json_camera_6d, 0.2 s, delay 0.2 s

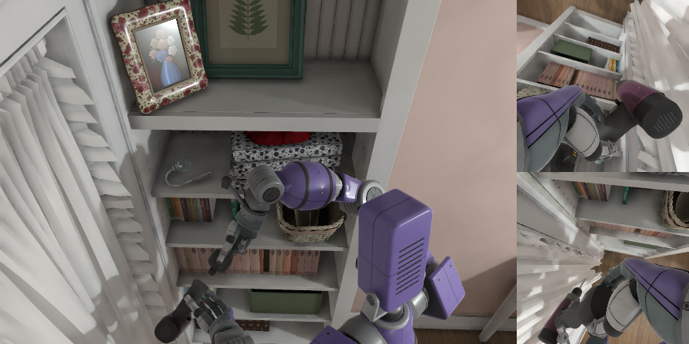R -85 209 955, -48 87 -13, 6 18 98, 53, tips 16 11 125, 24 80 126, 7 80 125, -10 42 56. L -154 304 938, -70 -53 48, -32 -37 -87, 36, tips 17 -23 124, 21 -74 125, 4 -73 126, -12 -76 121. Camera 2285, -1 -74 -68
{"right": {"position": [-0.085, 0.209, 0.955], "rotation": [-0.875, -0.464, 0.142, 0.064, 0.180, 0.982], "gripper": 0.053, "thumb": [0.016, 0.011, 0.125], "index": [0.024, 0.080, 0.126], "middle": [0.007, 0.080, 0.125], "ring": [-0.010, 0.042, 0.056]}, "left": {"position": [-0.154, 0.304, 0.938], "rotation": [-0.636, 0.766, -0.094, -0.317, -0.371, -0.873], "gripper": 0.036, "thumb": [0.017, -0.023, 0.124], "index": [0.021, -0.074, 0.125], "middle": [0.004, -0.073, 0.126], "ring": [-0.012, -0.076, 0.121]}}

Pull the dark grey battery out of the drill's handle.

{"right": {"position": [-0.083, 0.204, 0.969], "rotation": [-0.907, -0.416, 0.064, 0.027, 0.094, 0.995], "gripper": 0.039, "thumb": [0.019, 0.059, 0.109], "index": [0.022, 0.054, 0.120], "middle": [0.006, 0.056, 0.117], "ring": [-0.010, 0.042, 0.056]}, "left": {"position": [-0.153, 0.303, 0.937], "rotation": [-0.641, 0.761, -0.102, -0.309, -0.378, -0.873], "gripper": 0.021, "thumb": [0.013, -0.064, 0.106], "index": [0.020, -0.044, 0.115], "middle": [0.004, -0.057, 0.120], "ring": [-0.012, -0.071, 0.120]}}
